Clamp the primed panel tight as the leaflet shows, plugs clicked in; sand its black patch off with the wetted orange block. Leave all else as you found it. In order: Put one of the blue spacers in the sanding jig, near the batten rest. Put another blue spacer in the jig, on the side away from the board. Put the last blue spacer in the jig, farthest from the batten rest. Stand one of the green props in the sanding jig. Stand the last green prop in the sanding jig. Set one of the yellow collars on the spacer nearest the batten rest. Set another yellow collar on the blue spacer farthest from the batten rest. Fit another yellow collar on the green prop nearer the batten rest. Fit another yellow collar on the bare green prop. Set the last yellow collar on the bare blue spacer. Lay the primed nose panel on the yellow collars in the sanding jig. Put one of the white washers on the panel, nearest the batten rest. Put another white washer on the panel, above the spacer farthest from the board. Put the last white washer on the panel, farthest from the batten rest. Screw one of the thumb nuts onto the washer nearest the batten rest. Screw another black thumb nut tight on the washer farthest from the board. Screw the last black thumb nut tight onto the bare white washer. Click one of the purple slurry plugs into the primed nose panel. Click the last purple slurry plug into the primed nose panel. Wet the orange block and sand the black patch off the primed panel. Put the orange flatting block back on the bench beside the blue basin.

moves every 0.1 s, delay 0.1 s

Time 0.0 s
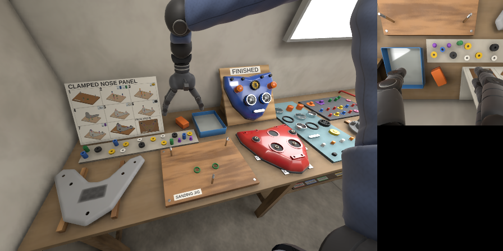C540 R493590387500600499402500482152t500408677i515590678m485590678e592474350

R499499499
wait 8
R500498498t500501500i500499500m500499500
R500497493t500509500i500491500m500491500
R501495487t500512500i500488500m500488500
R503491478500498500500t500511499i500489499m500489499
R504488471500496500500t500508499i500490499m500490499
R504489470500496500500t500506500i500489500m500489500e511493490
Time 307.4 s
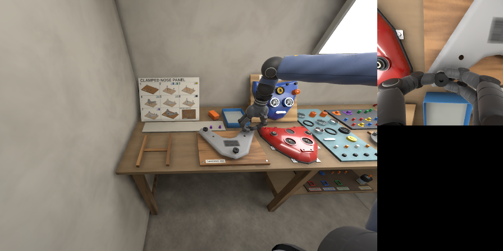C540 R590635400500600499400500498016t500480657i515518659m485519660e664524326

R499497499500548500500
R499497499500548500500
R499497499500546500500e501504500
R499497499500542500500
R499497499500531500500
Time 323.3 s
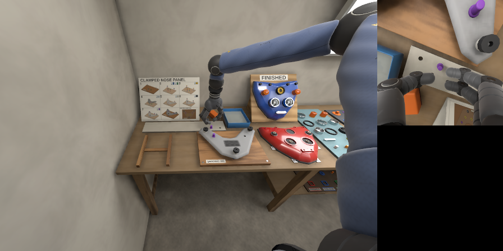C540 R536636421500600499407500464020t500478658i515521660m485521660e616509360

R499519499
R499515499
R499510499
R499505499e502511503
R499502498
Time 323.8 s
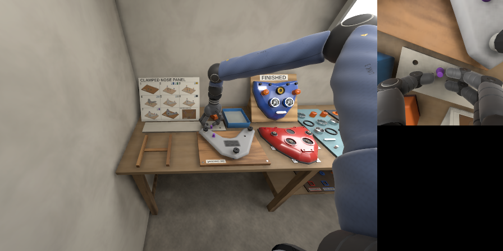C540 R536646421500600500405500468020t500478658i515521660m485521660e616515362

R500500498
hold
hold
Rt500504501i500496500m500496501
Rt500505501i500495500
Rt500505500i500495500m500495500
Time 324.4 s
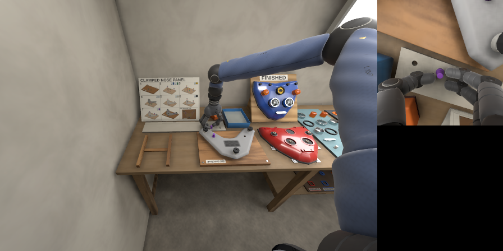C540 R536647421500600500405500468017t500480659i515519660m485519660e616517362

Rt500504500i500495500m500494500
Rt500503500i500495500m500494500
Rt500503500i500495500m500495500
Rt500499500i500500499m500494500
Rt500500499i500499499m500499499
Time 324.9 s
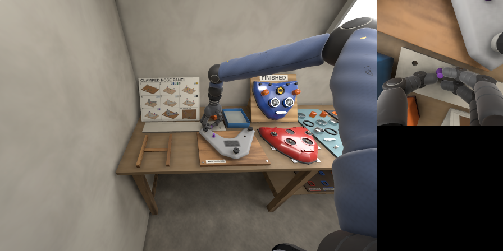C540 R536647421500600500405500468005t500484659i515513661m485512661e616517362

Rt500502498i500497499m500499499
Rt500504497i500496498m500499498
R499498499t500505498i500495498
R499496499m500498499
R499494499i500495498
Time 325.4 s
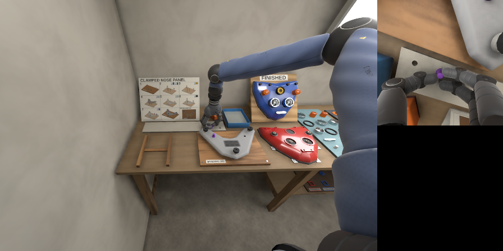C540 R536647421500600500405500468003t500485658i515513660m485509659e616517362

R499490499t500503499i500496498
R500485498t500501499m500501501
R504477495500501500500
R510470491500503500500
R521468484500505500500
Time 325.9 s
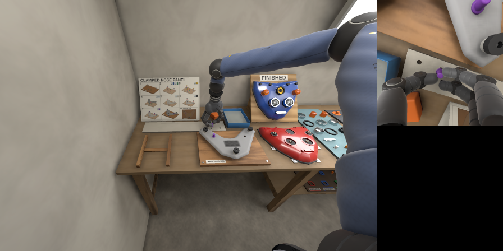C540 R536641420500600500405500468003t500485658i515513661m485508659e618514360

R532472475499508500500t500502499e534490475
R540477471499510500500t500503499e540494471
R542481469499512500500i500496498m500499500e542499469
R542484468499513499500t500504498m500499499e542503468
R541485468499512499500i500495497e540505467
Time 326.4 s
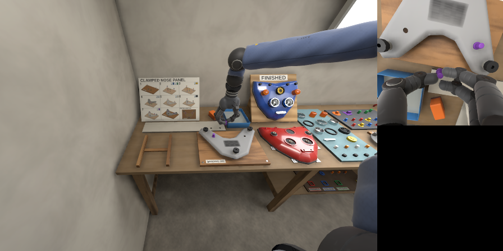C540 R554627409499600500401499483003t500485659i515513660m485508659e638509346

R538486470499510499500t500504498i500494497m500499499e538506467
R535487473499509499500t500505498m500499500e534507469
R529490477499507499500e527507474
R523494482499504499500e520507480
R516497488
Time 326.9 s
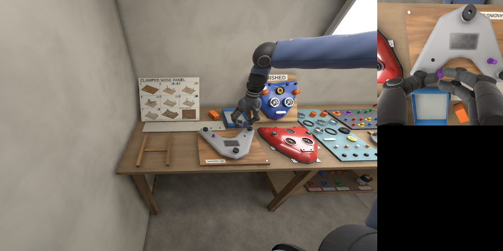C540 R574620394499600500400499501002t500485659i515513661m485507658e657512329

R510499492
hold
R500499498500501500500
hold
hold
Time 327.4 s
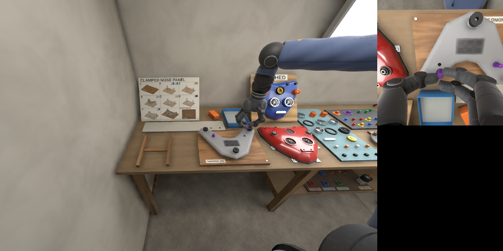C540 R579620391500600499400500504002t500486659i515513661m485507659e661514325

hold
R499502499
R499507499
R500514498
R500518498
R500517498
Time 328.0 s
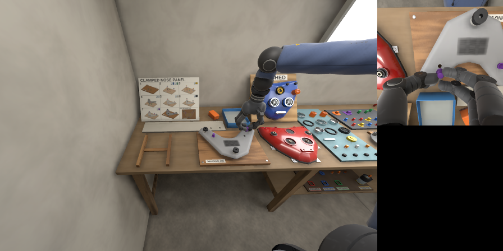C540 R579624391500600499400500504002t500486659i515513661m485507659e662516325

R499513499
R499509498e500502501
R499504499e499500501
R499500499e501502500
hold
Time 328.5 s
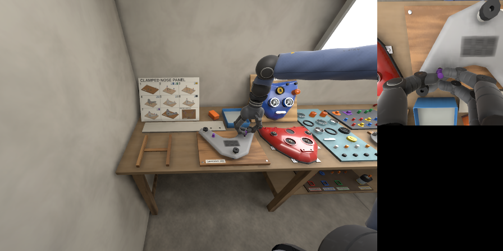C540 R579631391500600499400500503002t500486659i515513661m485507659e661518327

hold
hold
R499500499t500506497i500491495m500498499
R499502499
R500503499t500507497i500490495m500497499
R500503499
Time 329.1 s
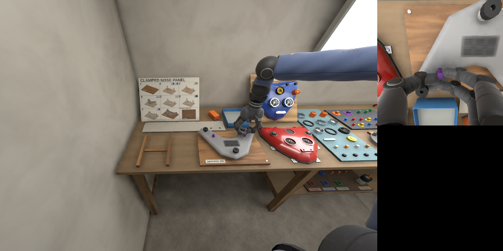C540 R579632391500600499400500504001t500486659i515513661m485506658e662518327

R499503498
R499503498
R499504499
R499504499
R499505499
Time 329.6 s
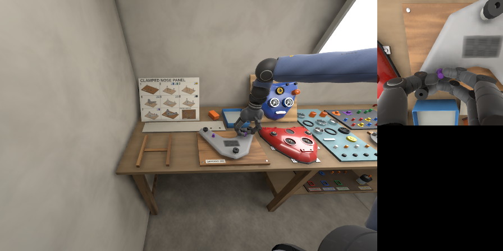C540 R580634391500600499400500504000t500486659i515514661m485504657e662519327

R499506499
R499507499
R499507499
R499506499
R499507499
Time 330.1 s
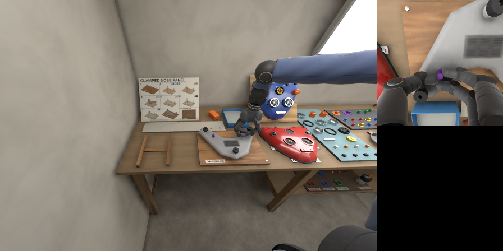C540 R580636391500600499400500503000t500486659i515514660m485504657e662520328

R499507499
Rt500507496i500491497
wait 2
R499504499
R499501499t500506498i500492498m500501500
R499499498i500492499m500502501
R499498498i500493499
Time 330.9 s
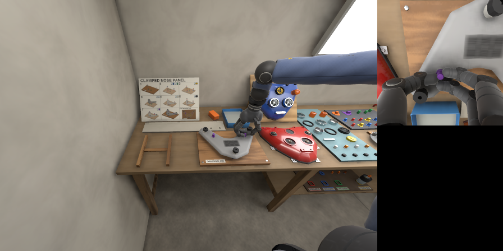C540 R580636391500600499400500503001t500486658i515514659m485504657e662521328

R499497498t500505498
hold
Ri500493497
Rt500504498
Rm500501500
hold
R499498498
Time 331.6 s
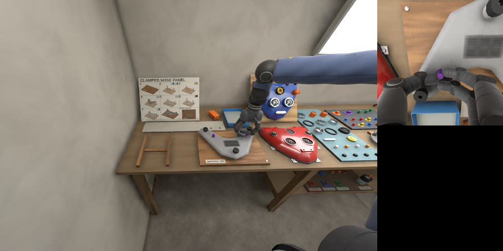C540 R580635390500600499400500504001t500486659i515513661m485505658e662520327

R499497498
hold
R499497499
hold
hold
Rt500502499i500497498
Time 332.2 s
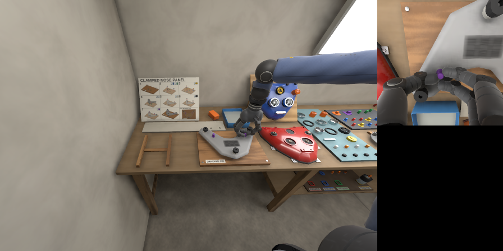C540 R579635390500600499400500504002t500485659i515513661m485506658e662520327

R499498499t500500499i500499500
Rt500498500i500502500m500502500
Rt500497500i500503500m500503500
Rt500496500i500504500m500505500
R499497499t500493500i500507500m500511501
R499494499t500486500i500514499m500519501
R499492500t500481503i500520503m500525505
R495489506500501499500t500481512i500524516m500527518
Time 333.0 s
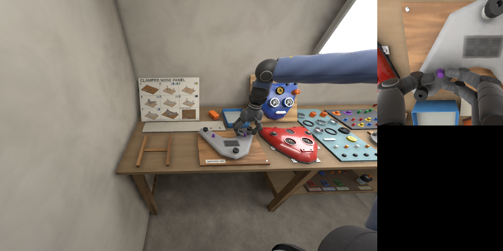C540 R579634390500600499400500503016t500479659i515520662m485515659e662520327

R490488515500503499500t500474517i500520514m500528518e487490512
R484490527500507500500t500478513i500520510m500521511e480490519
R481492537500513500500m500512503e473492526
R478494547501518500500t500495501e469494530
R476496559502518500500t500501498e465494532
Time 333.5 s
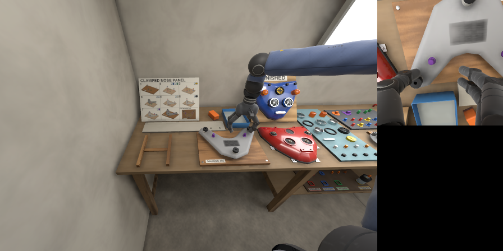C540 R575630397500600498401501513089t500442676i515553677m485554678e654515335

R502502501499499500500t500500498i500505500m500504500
Rm500504500
Rt500498499
Rt500496500i500501500
hold
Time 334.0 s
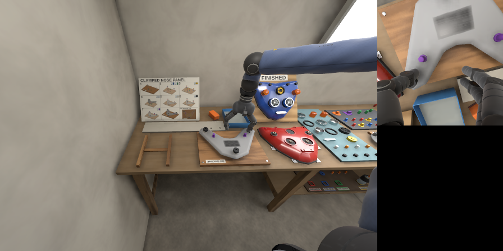C540 R572630400501600495405502530098t500440675i515561678m485560678e651515337

Rt500497501
R500498501t500496501
R500498500
R500499499t500496500
R500499498t500496500
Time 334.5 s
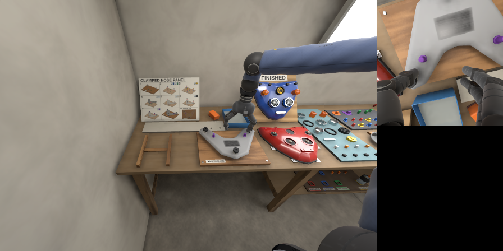C540 R571630400501600496404502528100t500439677i515561678m485560678e652515337

R500498498
R499498497
R500495497t500501500i500498500m500499500
R500490497t500505500i500496500m500496500
R497481500501501500500t500507500i500495500m500495500
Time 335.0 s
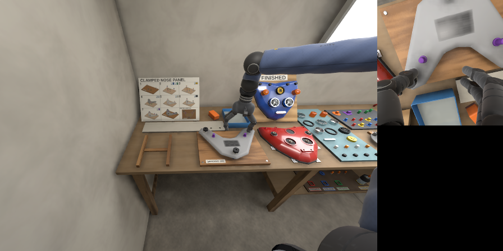C540 R571629399501600496403502526101t500437677i515561678m485560678e652515336

R494472504501503500500t500506500i500495500m500495500e495488499
R489472516500507500500t500505500i500496500m500496500e486485507
R484482532500512499500t500497500i500502500m500501500e475490520
R480494544500517499500t500496500i500503500e468497528
R479501547500520500500m500503500e466501530
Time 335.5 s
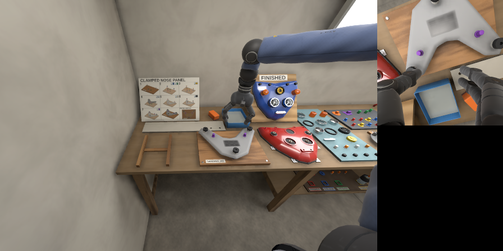C540 R568619404500600497406501534087t500445677i515555678m485555678e646509339

R479503547501522500500e466504529
R479504545502524499500e466507528
R478506544503524499500e465510528
R477506545503522500500e463512528
R479506543502519500500e463512526
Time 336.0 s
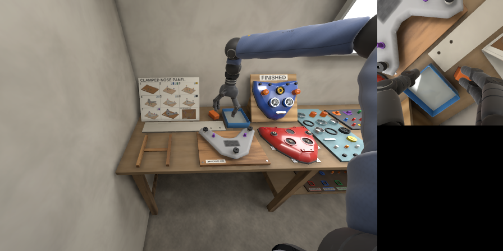C540 R555621432500600497430502571094t500441677i515557678m485557678e626510354

R481507540502517500500e465513523
R483506533502513500500
R487507525502508500500
R492507517502504500500
R496507509502502500500
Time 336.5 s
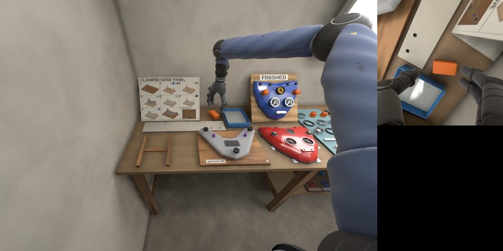C540 R546625450500600498451501587094t500441677i515558678m485557678e608515365

R498505503501501500500
hold
hold
hold
hold
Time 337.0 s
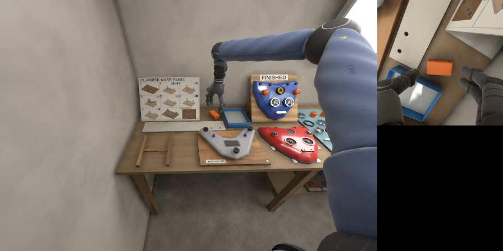C540 R545628454500600499453500588094t500441677i515558678m485557678e606517367

hold
hold
hold
R500498498
R500498497
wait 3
R500504500
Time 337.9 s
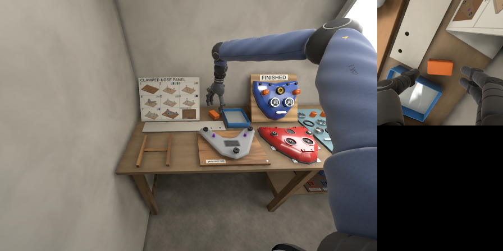C540 R545628454499600500453500588094t500441677i515558678m485557678e607517366

R500511500
R501520500500501499500
R501525500e496515506
R500525499e497514505
R499519499e498513504
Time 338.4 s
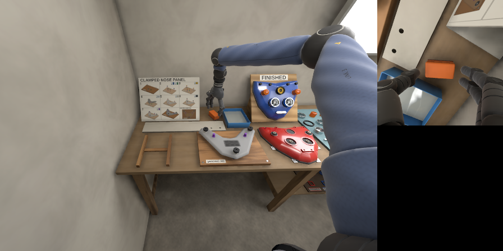C540 R546637455500600499454501589094t500441677i515558678m485557678e606522368

R499513498
R499507498
R499502499
hold
hold
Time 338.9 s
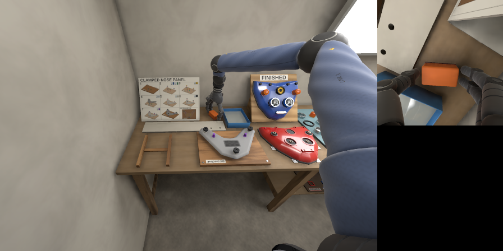C540 R545644455500600499454501589094t500441677i515558678m485557678e606525369

hold
Rt500509500i500491500m500491500
Rt500512498i500488498m500488498
Rt500511497i500488496m500488496
Rt500509493i500492494m500492494
Rt500508501i500495502m500496502
Rt500517501i500490503m500490503
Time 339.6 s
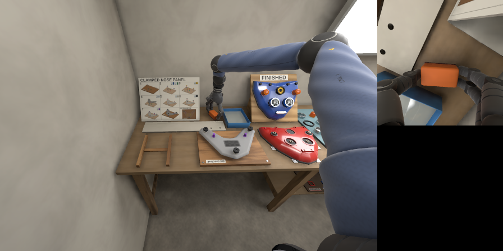C540 R545644455500600499454501589076t500449674i515548674m485547674e606525369

Rt500524499i500483501m500483501
Ri500481498m500481498
R499497499t500525495i500478497m500478497
R499496499
R499492499m500479497
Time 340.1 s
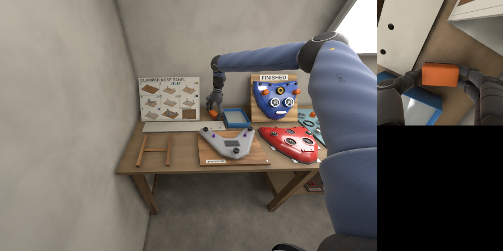C540 R545643455500600500454501589074t500452676i515548678m485548678e606525369

R500487498
R501480498
R504473497
R513469495500498500500e508485492
R527469492500497500500e518484487
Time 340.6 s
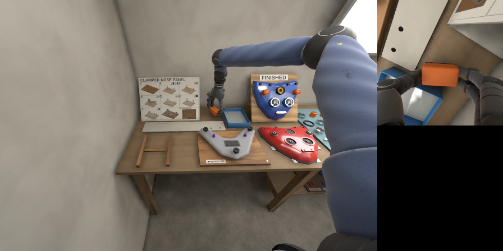C540 R547634454500600500453500589074t500452676i515548678m485548678e607521367

R540477489500496500500e527490484
R547489486499495500500e530497484
R547497487499495500500e530501484
R543500488500496500500
R536501490500497499500
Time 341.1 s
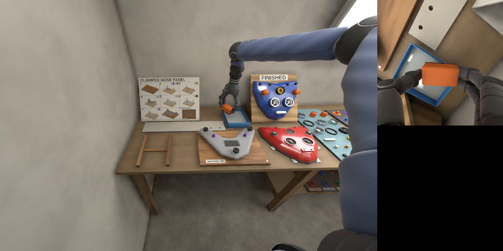C540 R569627449499600500446500584074t500452676i515548678m485548678e623516358

R529500491500498499500
R520500493500498500500
R513500495
R507499497
hold
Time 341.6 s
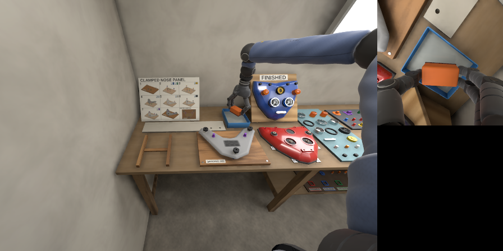C540 R582628446499600500443500582074t500452676i515548678m485548678e633517352

hold
R499498499500500499500
hold
hold
R497503499
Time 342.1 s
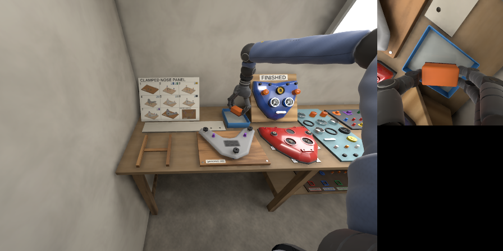C540 R583628446500600500443500582074t500452676i515548678m485548678e633517352

R495509499e495505505
R494516499500501500500e495510507
R495519499e496512507
R497519499e497512506
R498515499
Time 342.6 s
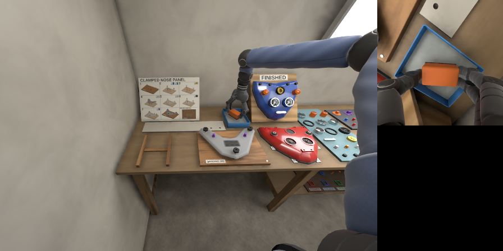C540 R581636446500600499444501583074t500452676i515548678m485548678e632520354

R499510499
R500504499
R499501499
hold
R499498499
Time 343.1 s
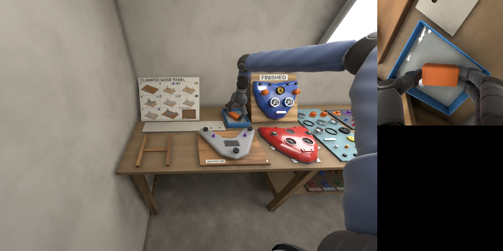C540 R581641446500600500444500583074t500452676i515548678m485548678e632522355

hold
hold
hold
hold
R499492498
